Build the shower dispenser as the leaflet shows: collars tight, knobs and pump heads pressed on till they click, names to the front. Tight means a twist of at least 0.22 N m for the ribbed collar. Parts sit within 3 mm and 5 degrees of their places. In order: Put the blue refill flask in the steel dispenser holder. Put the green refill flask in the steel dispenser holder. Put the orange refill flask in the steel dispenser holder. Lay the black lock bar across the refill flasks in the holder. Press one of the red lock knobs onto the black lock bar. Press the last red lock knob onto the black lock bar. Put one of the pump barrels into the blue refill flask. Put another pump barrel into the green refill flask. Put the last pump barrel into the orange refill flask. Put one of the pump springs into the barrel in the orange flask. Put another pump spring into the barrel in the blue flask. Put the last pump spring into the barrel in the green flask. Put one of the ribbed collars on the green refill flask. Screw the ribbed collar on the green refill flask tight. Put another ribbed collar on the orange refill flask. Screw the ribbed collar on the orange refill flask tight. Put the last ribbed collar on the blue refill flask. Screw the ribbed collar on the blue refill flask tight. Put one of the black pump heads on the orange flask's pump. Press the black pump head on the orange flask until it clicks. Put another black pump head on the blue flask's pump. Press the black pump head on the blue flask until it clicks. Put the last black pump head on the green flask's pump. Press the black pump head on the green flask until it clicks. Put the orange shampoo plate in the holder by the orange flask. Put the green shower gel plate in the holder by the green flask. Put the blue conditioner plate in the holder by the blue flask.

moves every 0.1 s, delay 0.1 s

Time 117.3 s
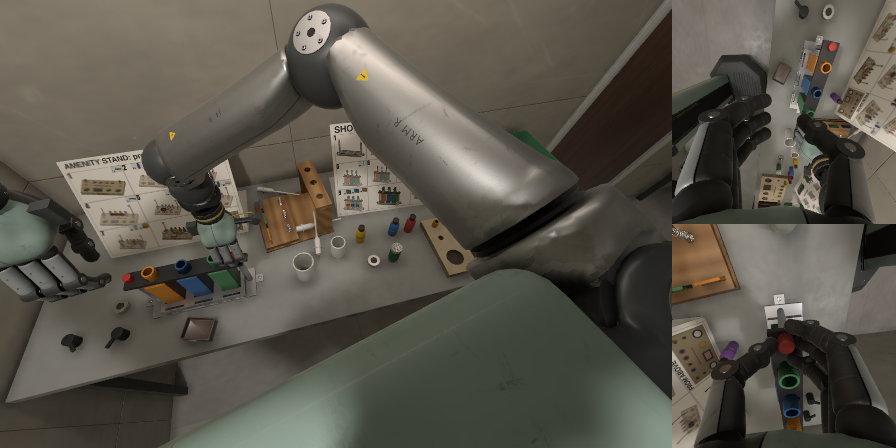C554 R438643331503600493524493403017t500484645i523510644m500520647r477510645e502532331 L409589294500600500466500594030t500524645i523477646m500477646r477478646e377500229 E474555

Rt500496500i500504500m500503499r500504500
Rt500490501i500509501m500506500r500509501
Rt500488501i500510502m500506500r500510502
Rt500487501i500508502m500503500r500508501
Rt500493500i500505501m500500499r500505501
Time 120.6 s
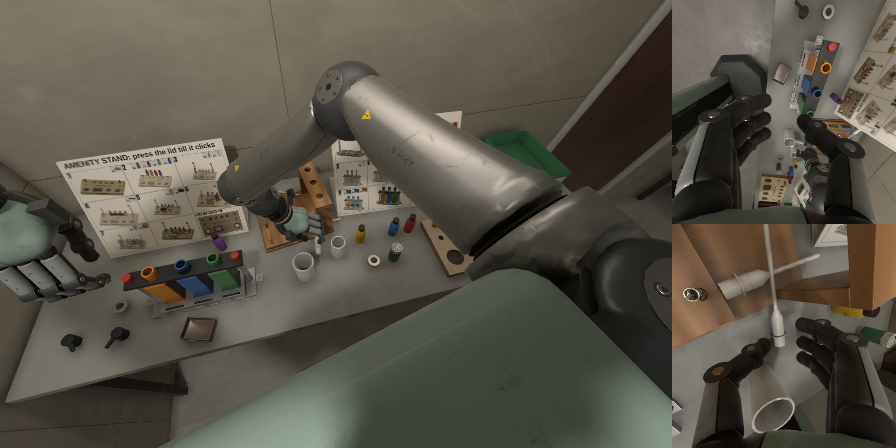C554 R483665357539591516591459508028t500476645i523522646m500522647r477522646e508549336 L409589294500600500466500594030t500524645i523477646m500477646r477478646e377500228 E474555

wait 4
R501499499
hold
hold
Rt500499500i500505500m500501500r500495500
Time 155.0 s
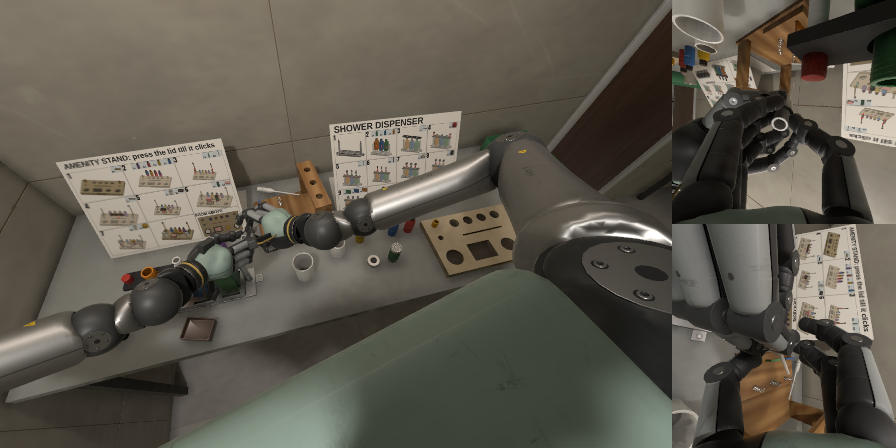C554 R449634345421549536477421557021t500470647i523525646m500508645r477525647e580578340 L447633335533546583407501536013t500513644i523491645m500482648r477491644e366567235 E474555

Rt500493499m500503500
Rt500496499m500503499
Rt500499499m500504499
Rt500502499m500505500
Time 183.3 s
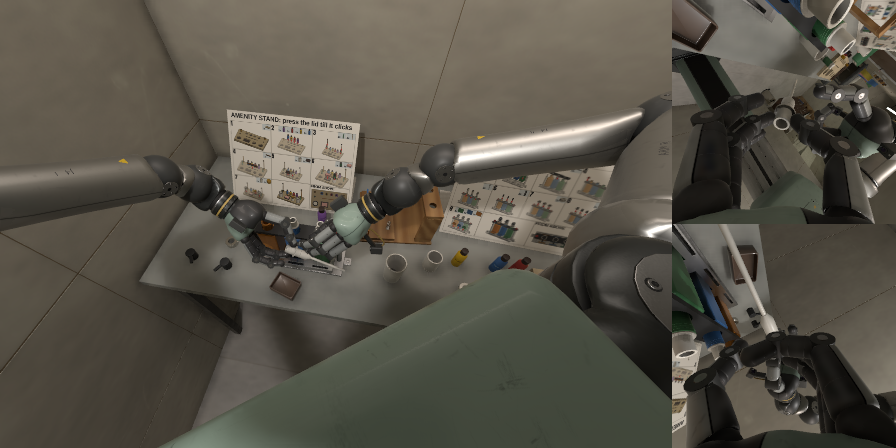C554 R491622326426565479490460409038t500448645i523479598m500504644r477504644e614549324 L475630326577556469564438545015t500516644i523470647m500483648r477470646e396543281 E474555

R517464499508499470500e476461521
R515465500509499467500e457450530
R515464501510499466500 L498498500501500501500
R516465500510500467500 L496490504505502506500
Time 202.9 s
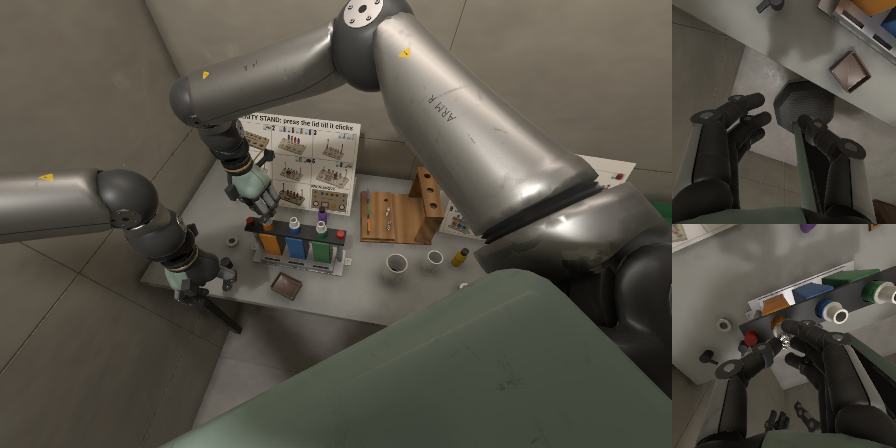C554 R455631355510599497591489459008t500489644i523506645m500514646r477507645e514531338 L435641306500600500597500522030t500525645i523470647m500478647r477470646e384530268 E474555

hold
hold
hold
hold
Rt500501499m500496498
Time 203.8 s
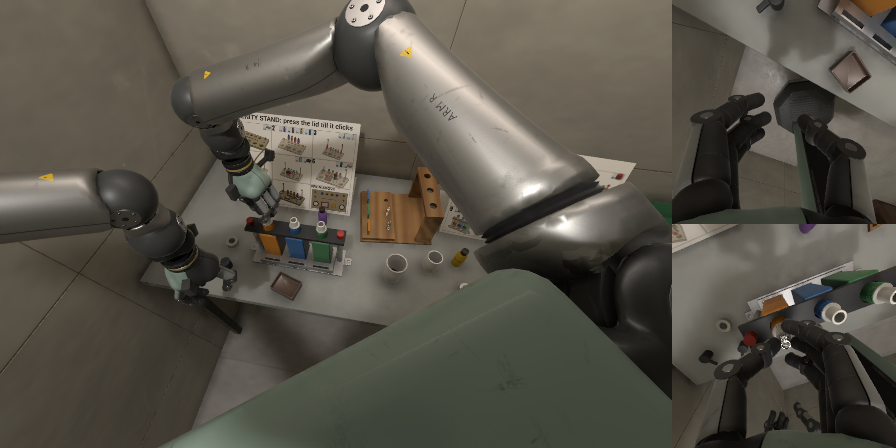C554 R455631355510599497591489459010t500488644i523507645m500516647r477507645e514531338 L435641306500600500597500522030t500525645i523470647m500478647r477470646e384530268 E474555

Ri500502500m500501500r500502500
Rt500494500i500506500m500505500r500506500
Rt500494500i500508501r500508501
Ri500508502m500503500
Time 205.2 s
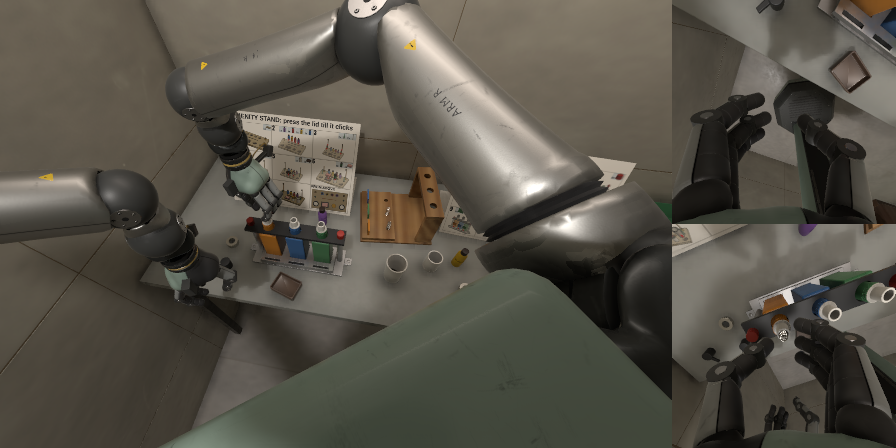C554 R456626355510599497591489459025t500478645i523521647m500521647r477520647e517528338 L435641306500600500597500522030t500525645i523470647m500478647r477470646e385530268 E474555

R542491507t500499500e535481509
R549500509e541491512
R551505509e543498512
R550506509499500501500
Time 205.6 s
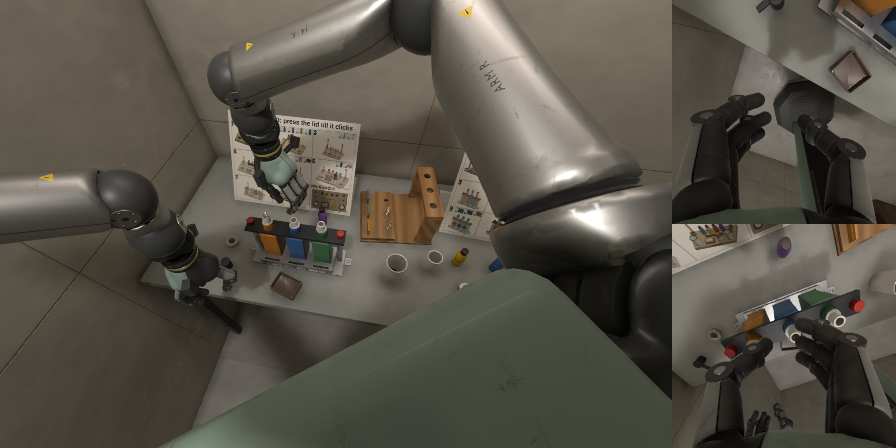C554 R475625359510599497591490459026t500478645i523521647m500521647r477521647e534522343 L435641306500600500597500522030t500525645i523470647m500478647r477470646e384531268 E474555

R550508509
R549510509
R546514508
R544520507
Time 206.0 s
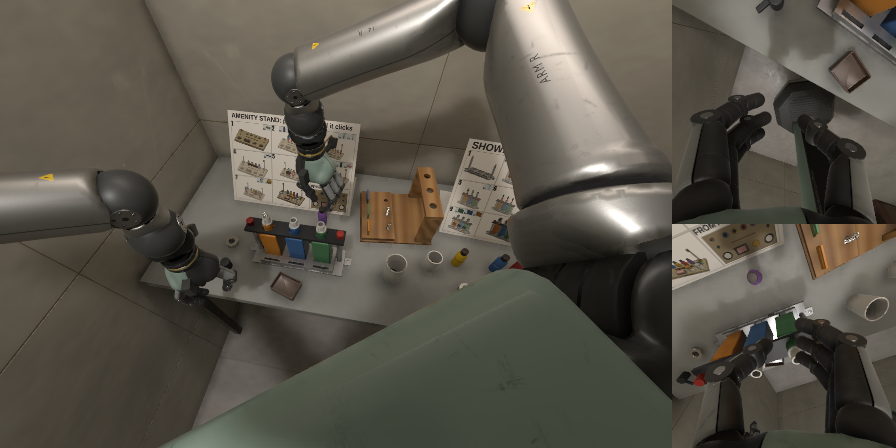C554 R496630364509600496591490459026t500478645i523521647m500521647r477521647e553524346 L435641306500600500597500522030t500525645i523470647m500478647r477470646e384531268 E474555

R543524507
R542526507e532520502
R541526507500500501500e532524501
R542526507e533527499
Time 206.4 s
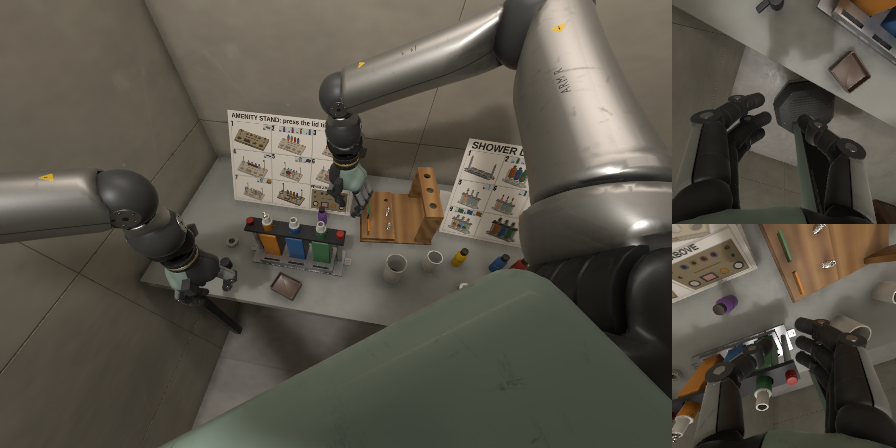C554 R515641368509600496591490459026t500478645i523521647m500521647r477521647e568532347 L435641306500600500597500522030t500525645i523470647m500478647r477470646e384531268 E474555

R542525507e530523497
R542526507e530523495
R540524507501499500500e529522493
R538523507e525520493
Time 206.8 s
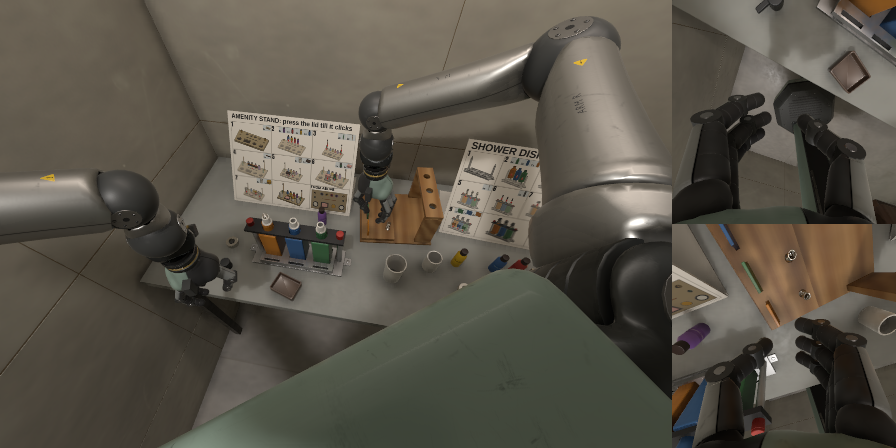C554 R533653372508600496591491460026t500478645i523521647m500521647r477521647e582541344 L435640306500600500597500522030t500525645i523470647m500478647r477470646e384530268 E474555

R530519505e519518495
R518515503e509514498
R508512500
R502506499
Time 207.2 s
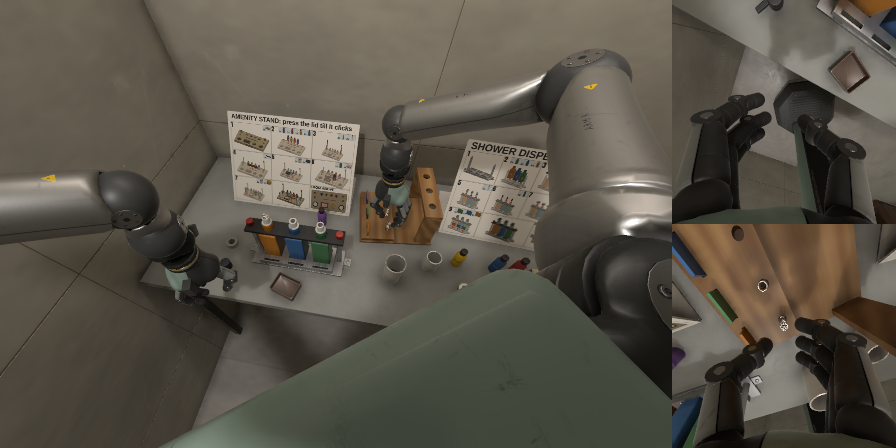C554 R542661374509600496591491460026t500478645i523521647m500521647r477521647e588548342 L434641306500600500597500522030t500525645i523470647m500478647r477470646e383531268 E474555

R500501499
hold
hold
hold
hold
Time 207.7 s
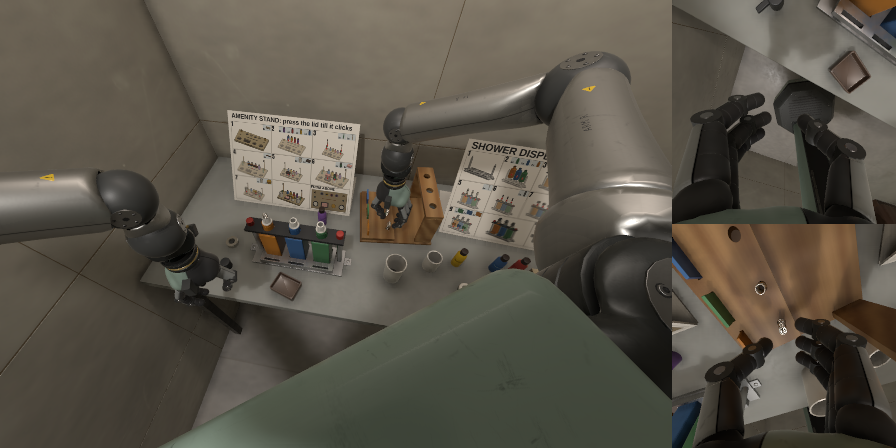C554 R543661374509600497591491460026t500478645i523521647m500521647r477521647e588548342 L434641306500600500597500522030t500525645i523470647m500478647r477470646e384531268 E474555

hold
hold
R498499498
hold
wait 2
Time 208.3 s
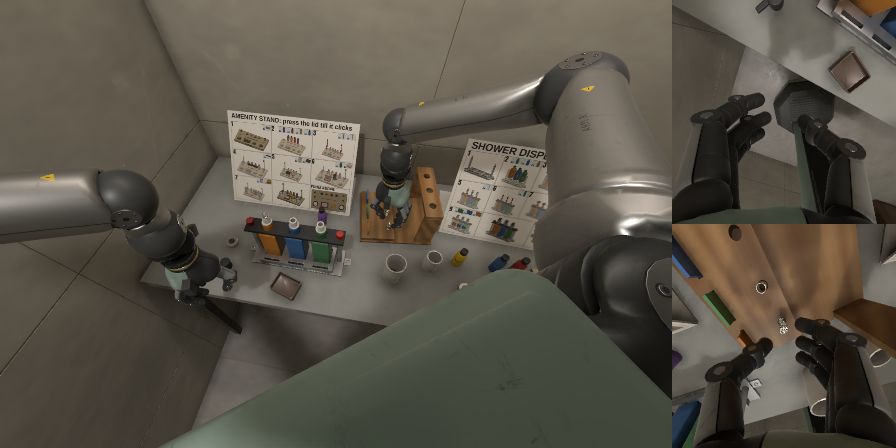C554 R542661374509600497591491460026t500478645i523521647m500521647r477521647e588548343 L435641306500600500597500522030t500525645i523470647m500478647r477470646e384531268 E474555

R500507501500500501500
R500515502
R500517501
R500514500
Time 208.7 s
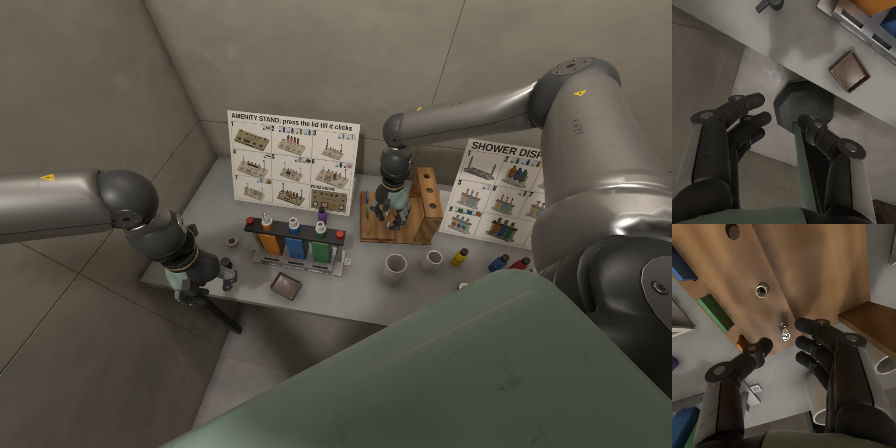C554 R542666375508600496591492460026t500478645i523521647m500521647r477521647e587550343 L434641306500600500597500522030t500525645i523470647m500478647r477470646e384531268 E474555

R500508498
hold
R500499498
hold
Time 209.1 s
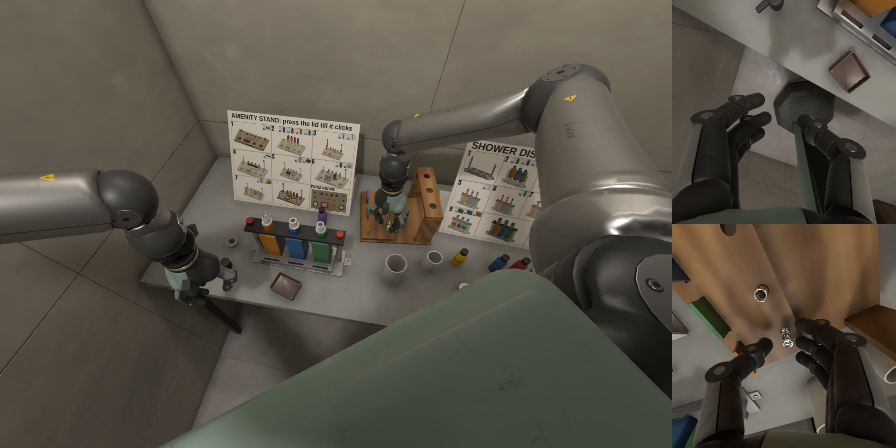C554 R542669375508600497591492460026t500478645i523521647m500521647r477521647e586552343 L435641306500600500597500522030t500525645i523470647m500478647r477470646e384531268 E474555

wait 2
Rt500504500i500496500m500496500r500496500
Rt500505500i500495500m500495500r500495500
Rt500505500i500495500m500495500r500495500
Rt500505500i500495500m500494500r500495500
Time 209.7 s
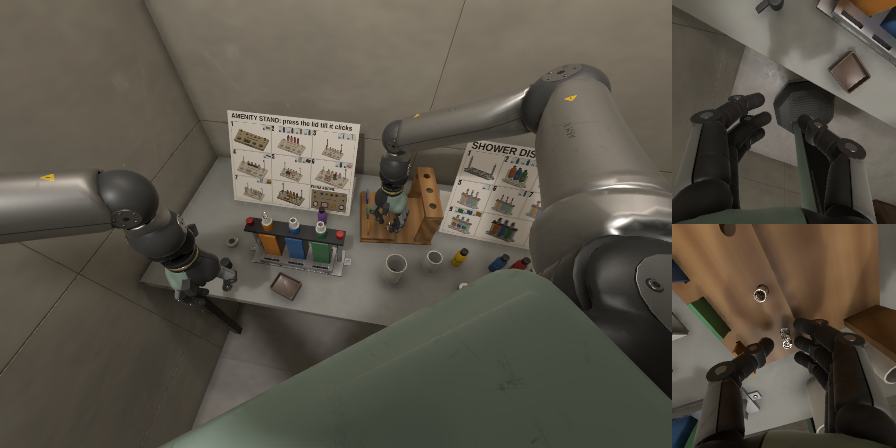C554 R542669375508600497591492460019t500481645i523518647m500518647r477517647e586552343 L434641306500600500597500522030t500525645i523470647m500478647r477470646e384531268 E474555

Rt500505500i500495500m500495500r500495500
Rt500505500i500495500m500494500r500495500
Rt500502499i500499499m500498499r500499499
Rt500505498i500498499m500497499r500498499
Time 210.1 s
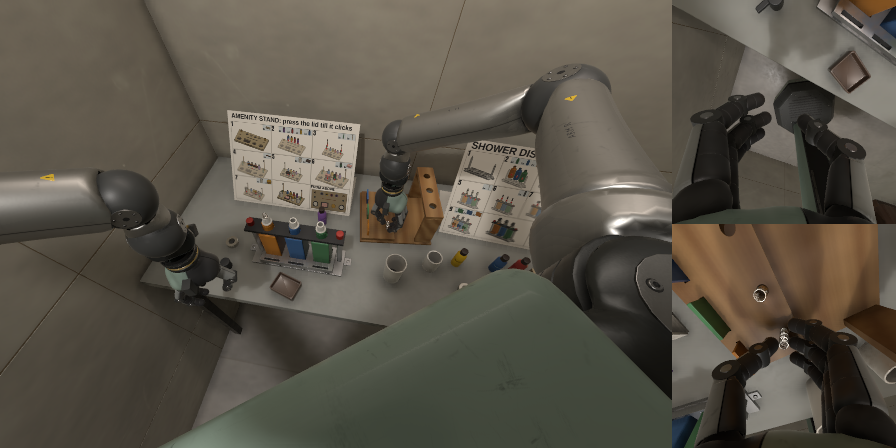C554 R542669375508600497591492460010t500485645i523512647m500513647r477512647e586552343 L434641306500600500597500522030t500525645i523470647m500478647r477470646e384531268 E474555

Rt500508497i500497499m500496498r500497499
Rt500508497i500497499m500495498
Ri500497499m500494498r500497499
Rm500492497
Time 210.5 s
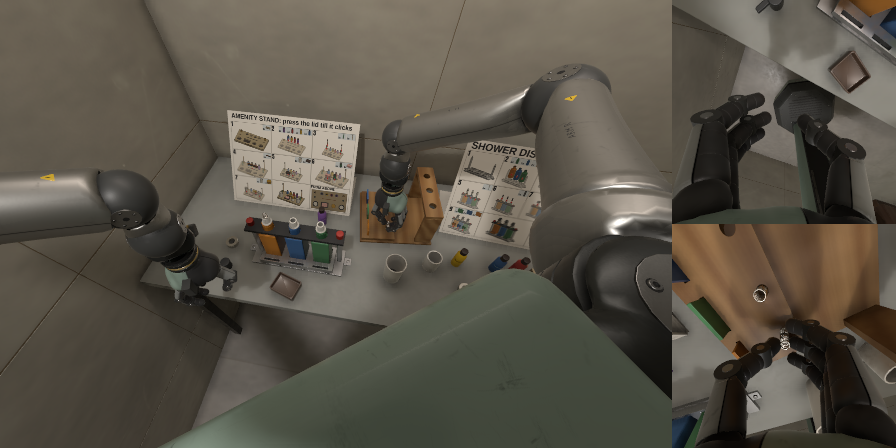C554 R542669375508600497591492460008t500488644i523510645m500514647r477509646e586552343 L434641306500600500597500522030t500525645i523470647m500478647r477470646e384531268 E474555

hold
Rr500499500
Rt500505498
R499492499
R499482499
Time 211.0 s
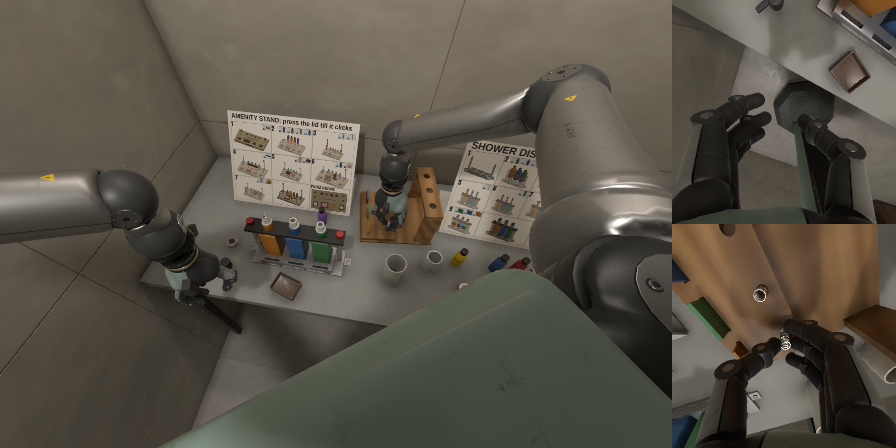C555 R542668374508600497591492460007t500489644i523508645m500514647r477508645e586552343 L434641306500600500597500522030t500525645i523470647m500478647r477470646e384531268 E474555

R494471497
R487463494501500501500
R478461491501501502500
R470463489501501503500
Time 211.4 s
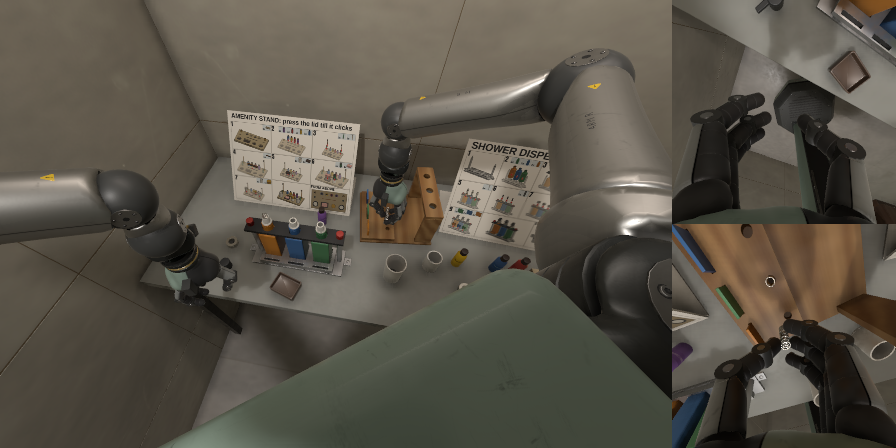C554 R537654373506600498591494459007t500489644i523508645m500514647r477508645e589546342 L434641306500600500597500522030t500525645i523470647m500478647r477470646e384531268 E474555

R464466487501500503500e489484504
R461470486501500503500e483485506
R460472485501500503500
R459473485502500504500
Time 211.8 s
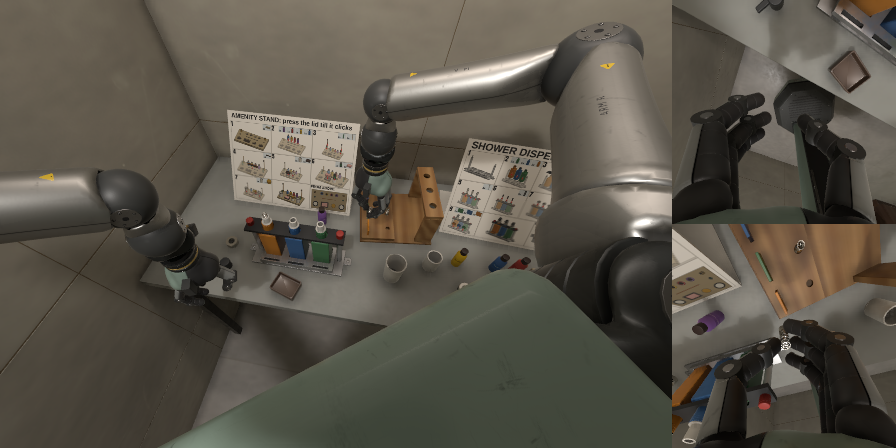C554 R521641367501600500591499459007t500489644i523508645m500514647r477508645e584540344 L435641306500600500597500522030t500525645i523470647m500478647r477470646e384531268 E474555

R460474485502500504500
R459474485502501504500
R458475485501500504500
R458475484501500504500e475489505
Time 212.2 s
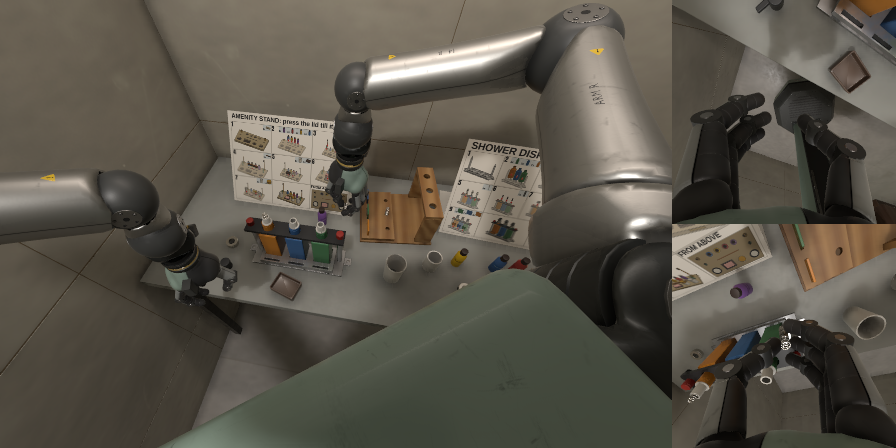C554 R502630361495600503591506459007t500489644i523508645m500514647r477508645e575535346 L435641306500600500597500522030t500525645i523470647m500478647r477470646e384531268 E474555

R459476484502500504500e473482503
R458475485502500505500e471475500
R459480485502500505500
R461487485502501504500
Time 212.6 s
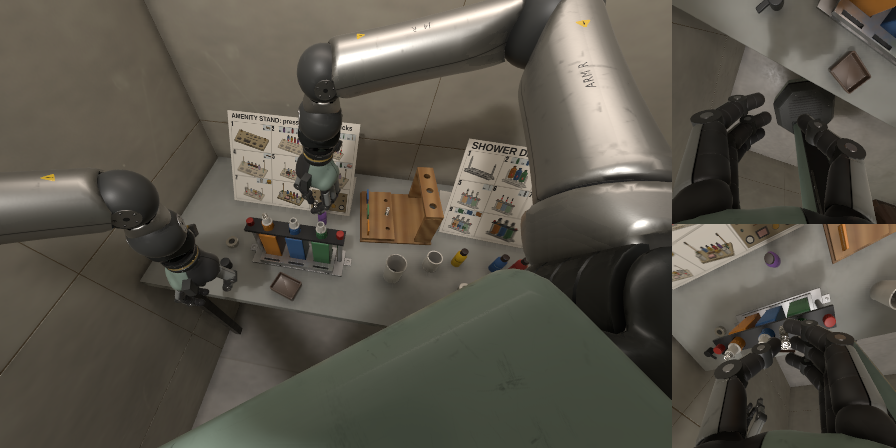C554 R484620355488599506590513459007t500489644i523508645m500514647r477507645e563527346 L435641306500600500597500522030t500525645i523470647m500478647r477470646e384531268 E474555

R468497488501501503500
R483507493t500504499i500499500m500491497
R494510497
R499507498500500501500
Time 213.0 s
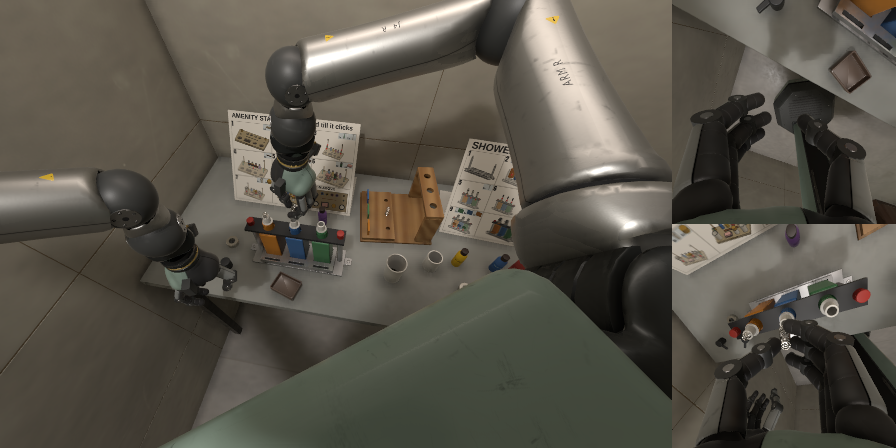C554 R475621351486599506589516458007t500488644i523508645m500513647r477507645e556528347 L435641306500600500597500522030t500525645i523470647m500478647r477470646e384531268 E474555

R500503499
hold
hold
hold
hold
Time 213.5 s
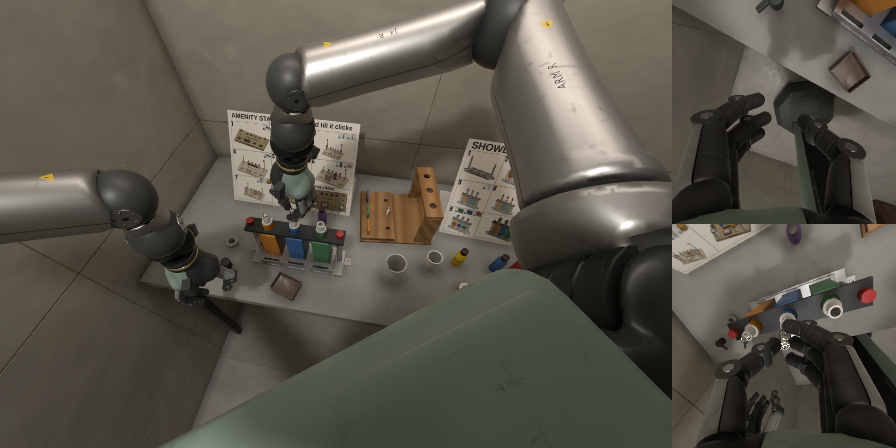C554 R475622351485599506589516458007t500488644i523508645m500513647r477507645e556529347 L435641306500600500597500522030t500525645i523470647m500478647r477470646e384531268 E474555

hold
R502500499
hold
hold
hold
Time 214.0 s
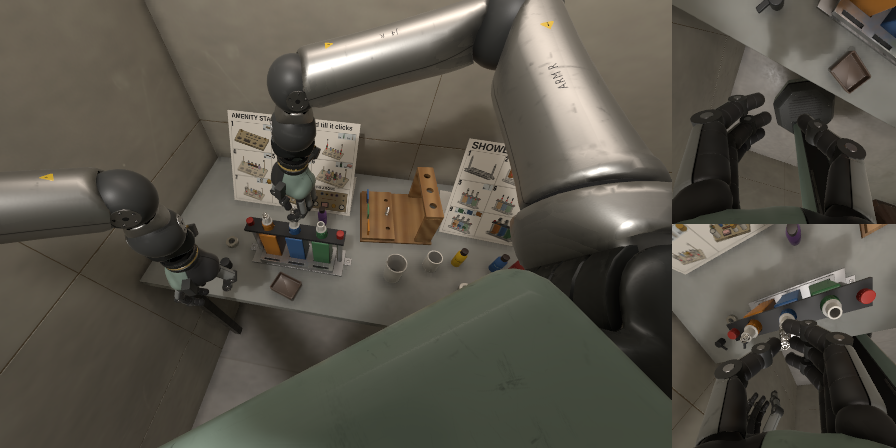C554 R475622351485599506589516458007t500488644i523508645m500513647r477507645e556529347 L435641306500600500597500522030t500525645i523470647m500478647r477470646e384531268 E474555

R502498499501500501500
R502498500
R502501500m500491497
R501505499
R500506498
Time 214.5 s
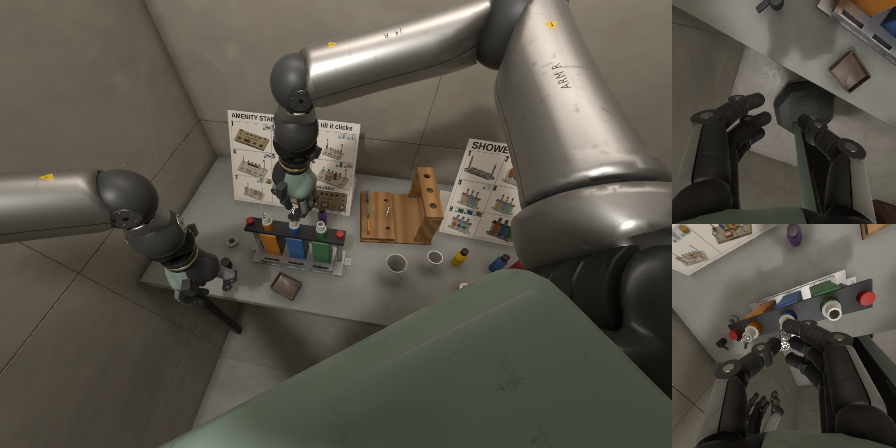C554 R476623352484598507589517458007t500488644i523508645m500513647r477507645e557530348 L435641306500600500597500522030t500525645i523470647m500478647r477470646e384531268 E474555

R500504498
R502502498
R503501498
R502501498500500499500
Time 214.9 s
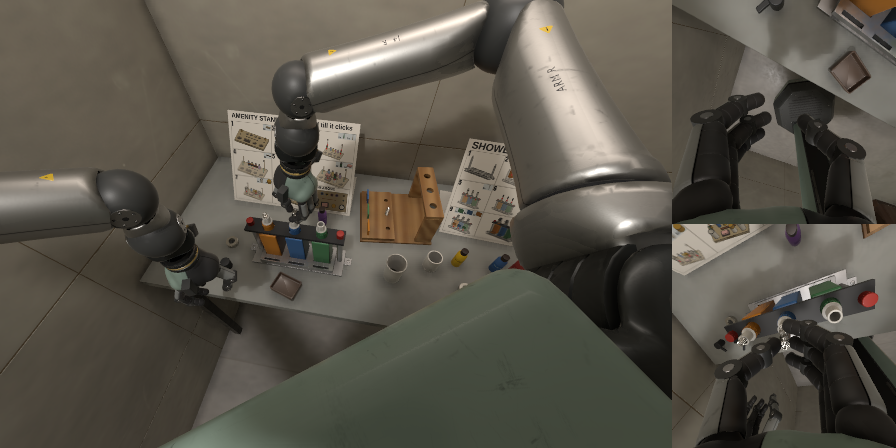C554 R476625351484598507589517458007t500488645i523508645m500513647r477507645e558531348 L435641306500600500597500522030t500525645i523470647m500478647r477470646e384531268 E474555

R501501498499500498500
R499502500498500495500
R496502502496500491500
R494503502495500489500
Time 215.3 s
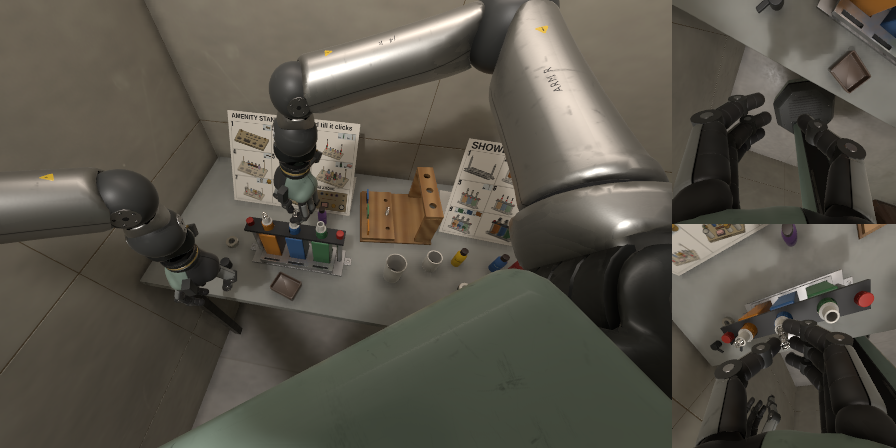C554 R476626352490599505590511458007t500488645i523508645m500513647r477507645e551530348 L434641306500600500597500522030t500525645i523470647m500478647r477470646e384531268 E474555

R494504502495500489500e463494496
R496506501496500491500e466492494
R497507500498500494500e473497495
R499508500499500497500e483501497
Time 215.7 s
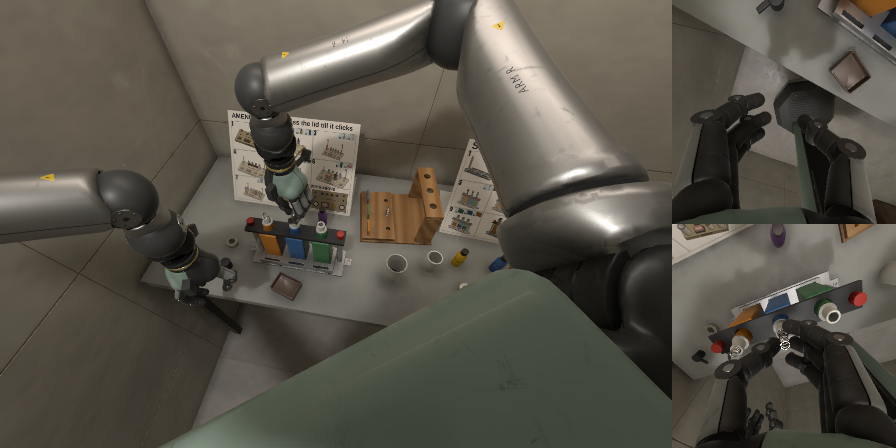C554 R474628352504600498590495458007t500488645i523508645m500513647r477507645e538528346 L435641306500600500597500522030t500525645i523470647m500478647r477470646e384530268 E474555

R501507500e491503499
R502505499e497503500
R501502499e499505501
Re498502500
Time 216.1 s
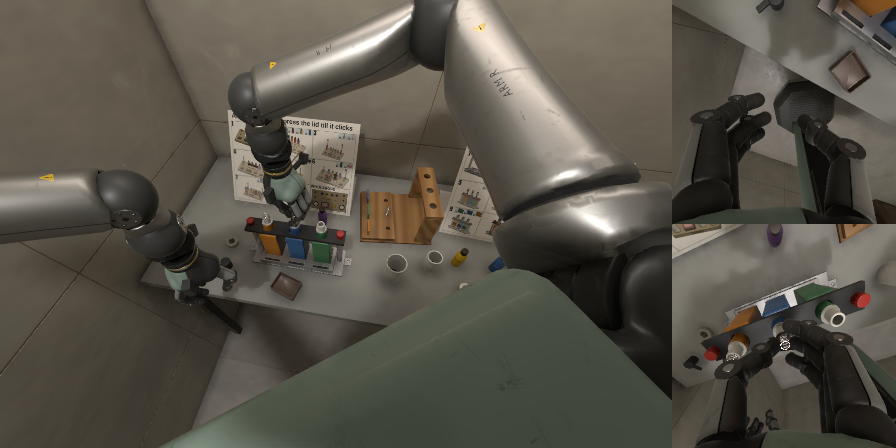C554 R474631352506600497590493458007t500488645i523508645m500513647r477507645e536529346 L435641306500600500597500522030t500525645i523470647m500478647r477470646e384531268 E474555

hold
hold
hold
Rt500503499m500493497
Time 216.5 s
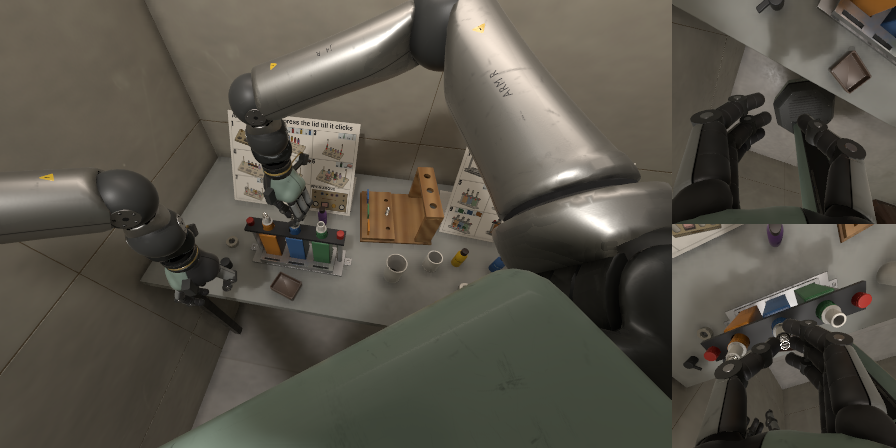C554 R474631352506600497590493458007t500488645i523508645m500513647r477507645e536528346 L435641306500600500597500522030t500525645i523470647m500478647r477470646e384531268 E474555

R501500499t500501500m500498499
Rt500499500m500501500
Ri500501500r500501500
Rt500499500i500502500m500501500r500502500
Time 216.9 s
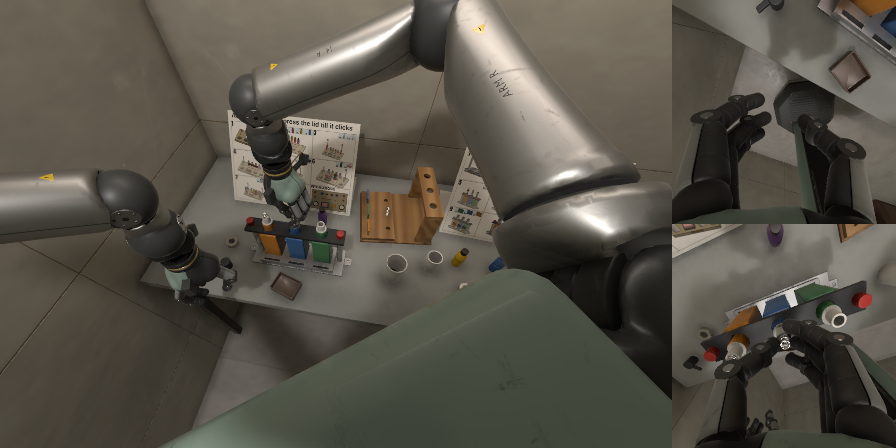C554 R474631352506600497590493458010t500487645i523508645m500514647r477508645e536529346 L435641306500600500597500522030t500525645i523470647m500478647r477470646e384531268 E474555

Rt500499500
Rt500497500i500504500m500503500r500504500
Rt500495500i500507501m500504500r500507501
Rt500495500i500507501r500507501
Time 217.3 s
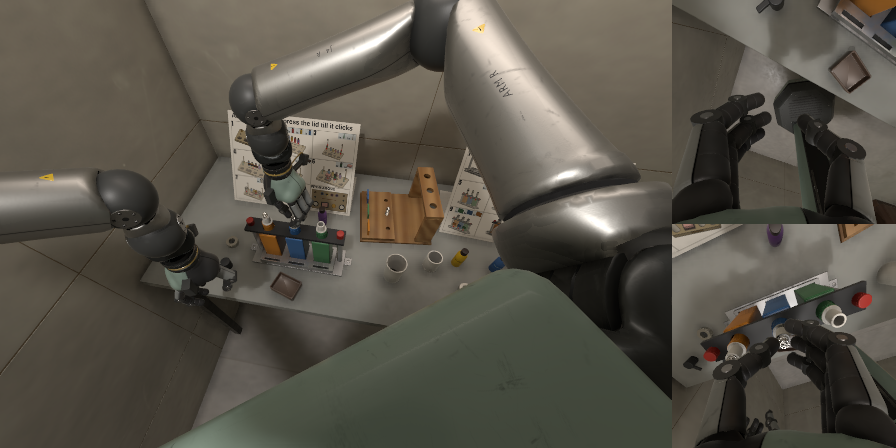C554 R474631352506600497590493458015t500484645i523512645m500517647r477512645e536529346 L435641306500600500597500522030t500525645i523470647m500478647r477470646e384531268 E474555

Rm500501499r500506501
Ri500503501
Ri500502501
hold
hold
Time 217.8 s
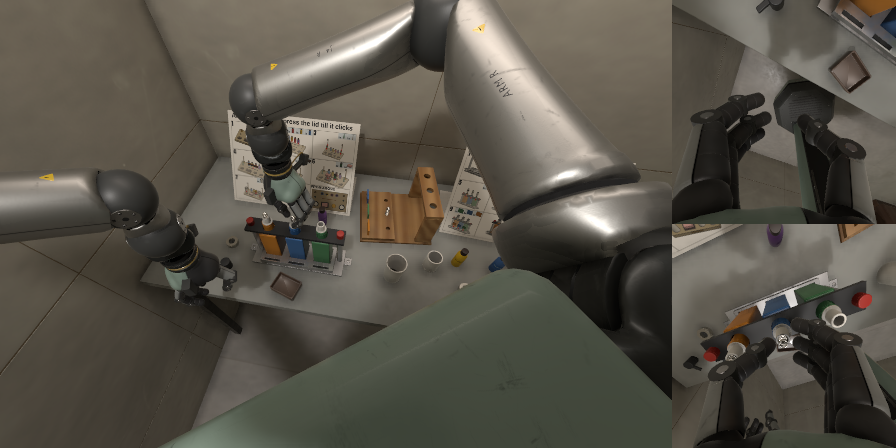C554 R474631352506600497590493458019t500481645i523517647m500518646r477517646e536529346 L435641306500600500597500522030t500525645i523470647m500478647r477470646e384531268 E474555

R501488499t500496500i500504500m500503500r500504500
R504479501
R518482508t500497500
R533492515
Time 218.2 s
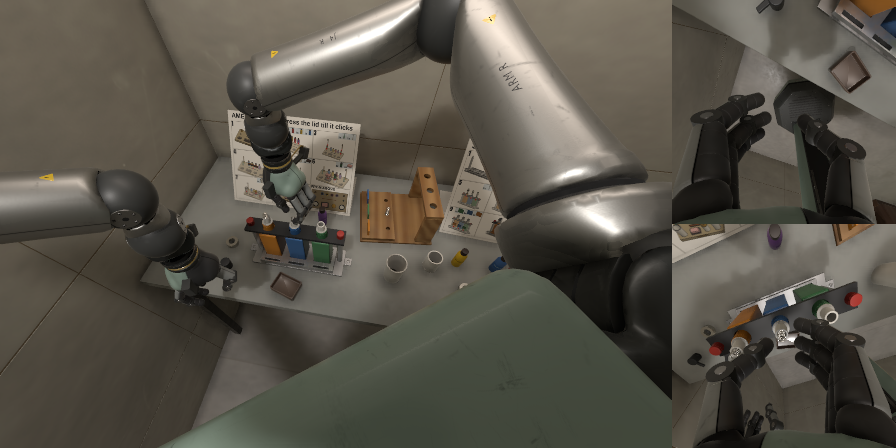C554 R477625354506600498590494458025t500478645i523521647m500520646r477521646e541525346 L435641306500600500597500522030t500525645i523470647m500478647r477470646e384531268 E474555

R542501520
R544508522
R543513521499499499500
R541517519
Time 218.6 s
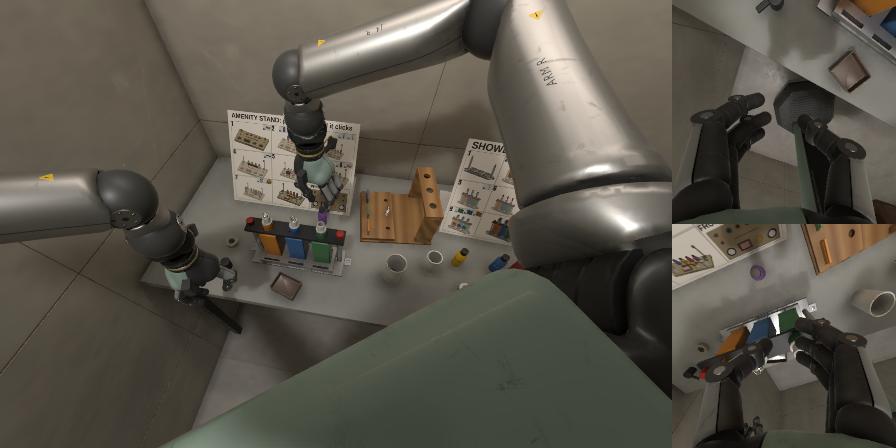C554 R495628364506600497591493458026t500477645i523521647m500521646r477521646e555526347 L435641306500600500597500522030t500525645i523470647m500478647r477470646e384531268 E474555

R540521519
R538523519
R538524519e518511500
R538524519e519516500
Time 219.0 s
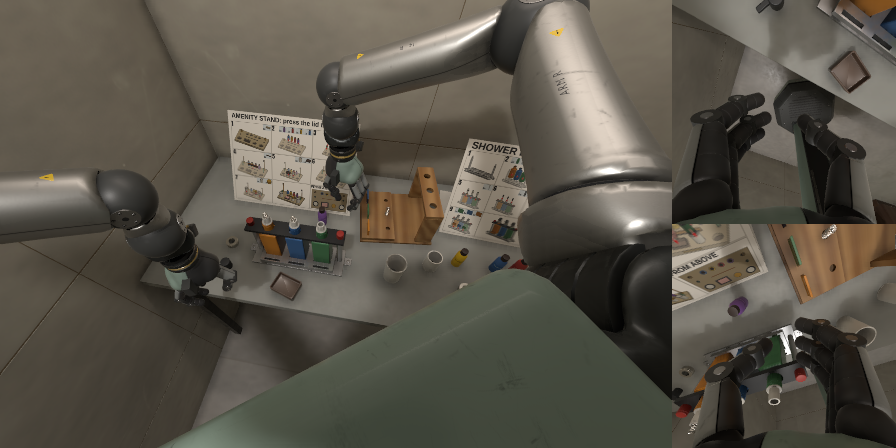C554 R512639373507600496591492459026t500477645i523521647m500521646r477521646e566531347 L435641306500600500597500522030t500525645i523470647m500478647r477470646e384531268 E474555

R538523518e519522500
R538524518500499500500
R537524519e517519498
R538524519e516522498
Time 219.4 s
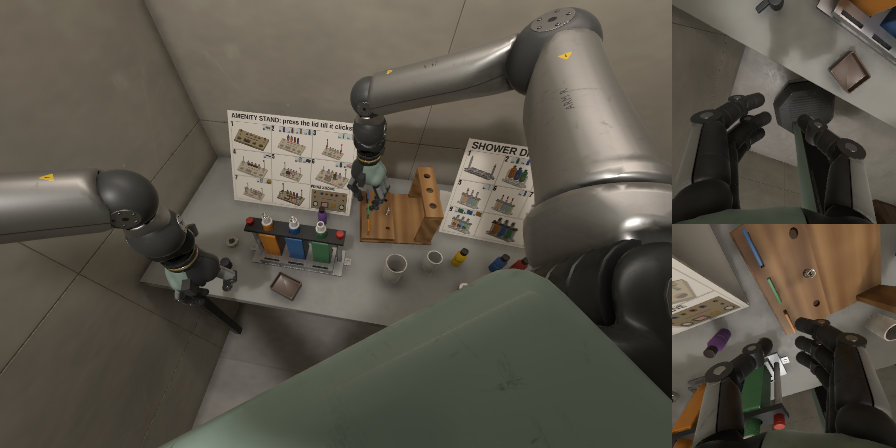C554 R528649382507600496591492460026t500477645i523521647m500521646r477521646e575539346 L435640306500600500597500522030t500525645i523470647m500478647r477470646e384530268 E474555

R536522517501500499500
R532519515e508516499
R522517510e505519499
R511513505
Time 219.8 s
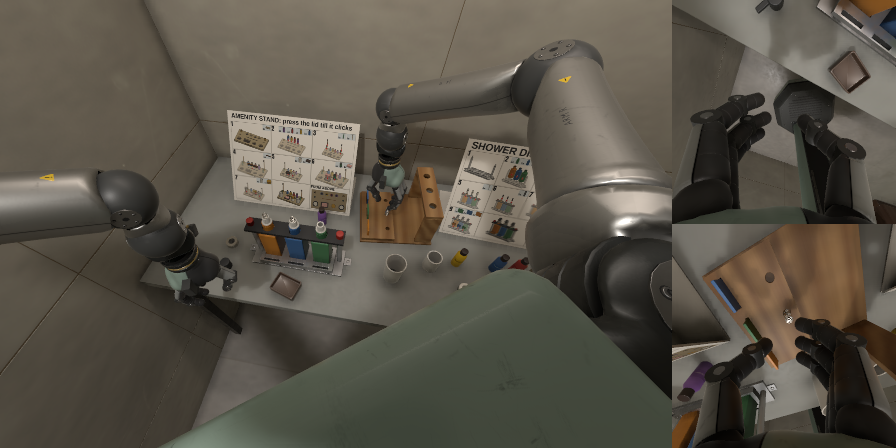C555 R542659389508600496591492460026t500477645i523521647m500521646r477521646e580548345 L434641306500600500597500522030t500525645i523470647m500478647r477470646e384531268 E474555

R504508501
R501503500
R500500499
hold
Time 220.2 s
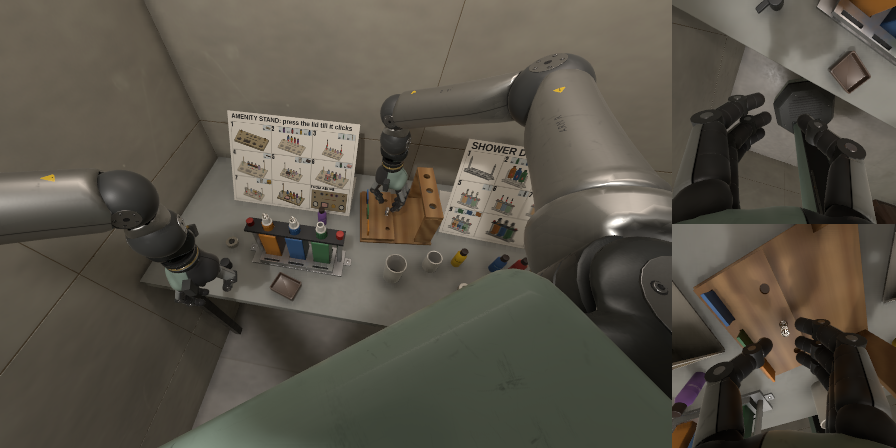C554 R543662390508600497591492459026t500477645i523521647m500521646r477521646e580550345 L435641306500600500597500522030t500525645i523470647m500478647r477470646e384531268 E474555

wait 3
R499498498
R498498498
hold
hold
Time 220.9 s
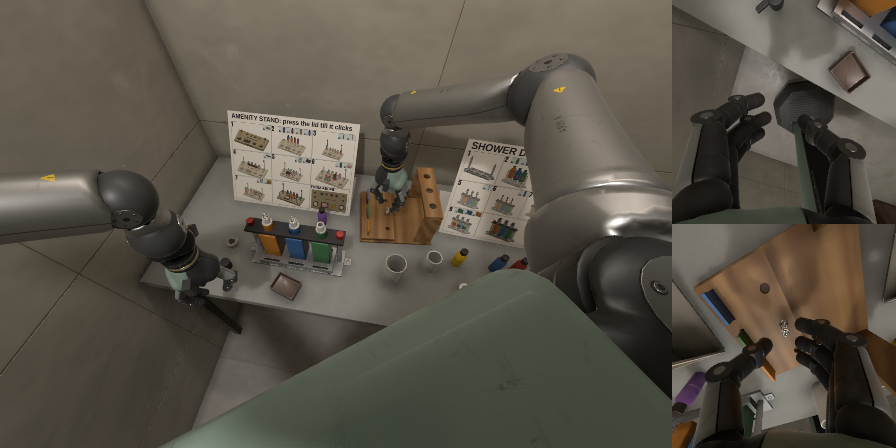C554 R543662390508600497591492459026t500477645i523521647m500521646r477521646e580550345 L435641306500600500597500522030t500525645i523470647m500478647r477470646e384531268 E474555

R500499498
hold
R500503498
R501511498
R501515498
R501515499
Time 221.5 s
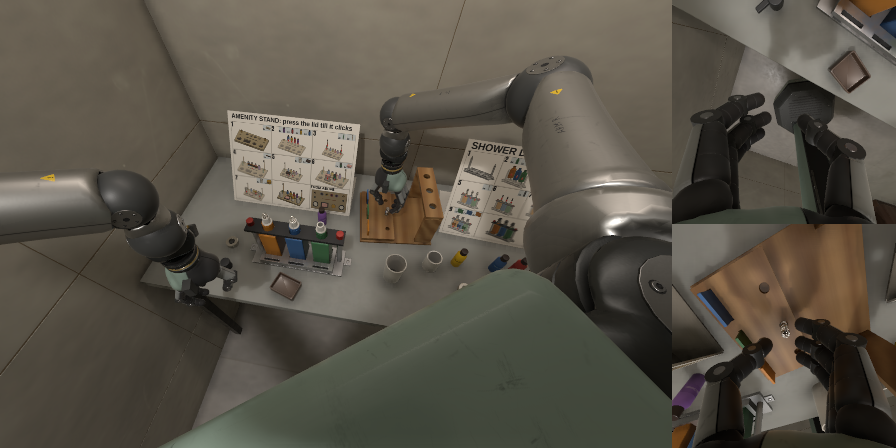C554 R543665389508600497591491459026t500477645i523521647m500521646r477521646e579552346 L435641306500600500597500522030t500525645i523470647m500478647r477470646e384531268 E474555

R500511498
hold
hold
hold
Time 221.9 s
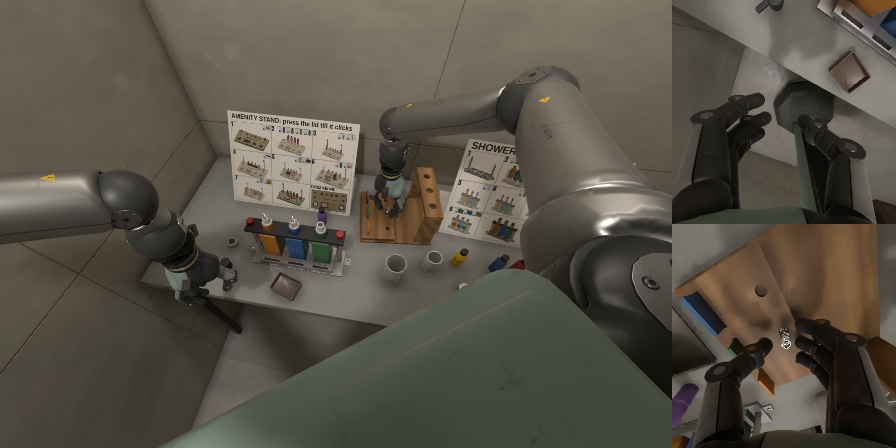C555 R543669389508600497591492459026t500477645i523521647m500521646r477521646e578554346 L435641306500600500597500522030t500525645i523470647m500478647r477470646e384531268 E474555

R500499499t500504500i500496500m500497500r500497500
Rt500505500i500495500m500495500r500496500
Rt500505500i500495500r500496500
Rt500505500i500495500m500495500r500496500
Rt500505500i500495500m500495500r500496500
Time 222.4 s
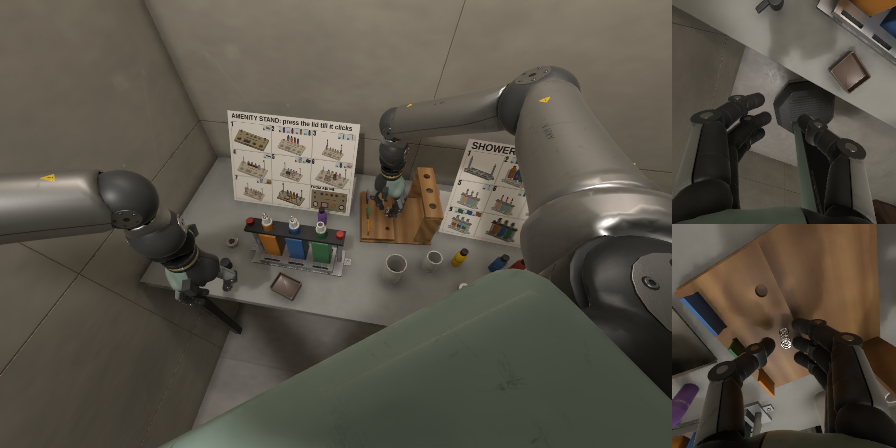C555 R543669389508600497591492459017t500482645i523516647m500516646r477518646e578554346 L435641306500600500597500522030t500525645i523470647m500478647r477470646e384531268 E474555

Rt500505500i500495500m500495500r500496500
Rt500505500i500496500m500496500r500496500
Rt500501500m500499500r500496500
Rt500502499m500498499r500501500
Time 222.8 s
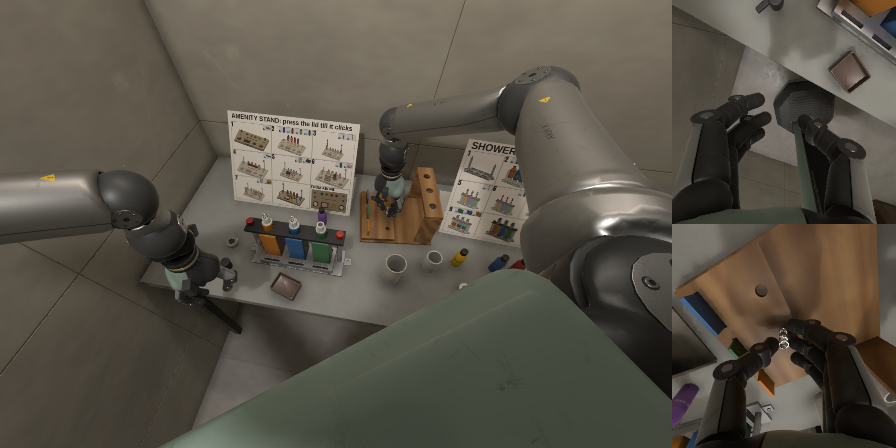C554 R543669389508600497591492459009t500486645i523511647m500513647r477513646e578554346 L435641306500600500597500522030t500525645i523470647m500478647r477470646e384531268 E474555

Rt500505498i500498499m500496499r500500499
Rt500508496i500497498m500495498r500498499
hold
Rt500507497i500497499m500493497r500497499
